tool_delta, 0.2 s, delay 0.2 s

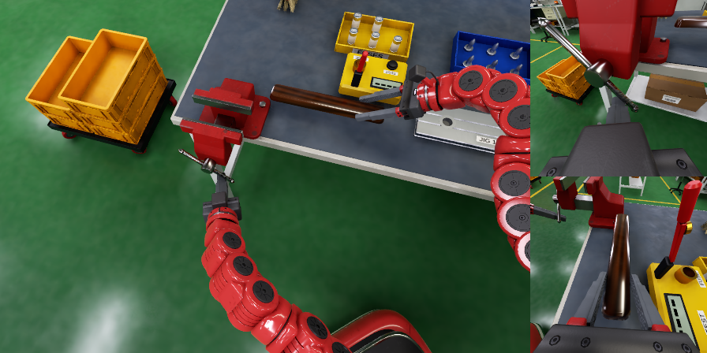R 206 683 463, -76 61 23, 29 0 96, 42. L -145 760 317, -14 47 87, 99 0 16, 0. Camera 749, -4 92 39, 100 5 0

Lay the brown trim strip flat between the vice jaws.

R604480486500500500490 L499503501500500500501
